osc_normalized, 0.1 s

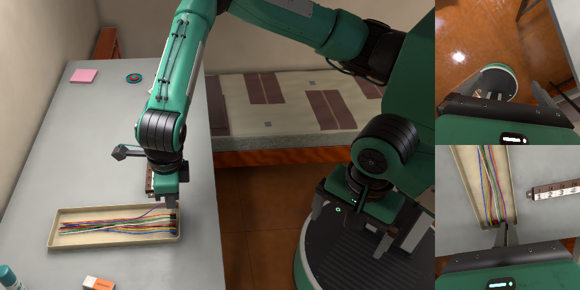R 608 -408 56, 0 -1 -100, -71 -71 1, 4. L 497 -66 150, 0 0 -100, 0 -100 0, 110. Camera 926 -6 702, -56 -47 -69, -65 76 1

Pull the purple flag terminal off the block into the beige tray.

[-0.003, -0.002, -0.040, 0.000, 0.000, 0.000, 0.99, 0.000, 0.000, 0.000, 0.000, 0.000, 0.000, -1.00]
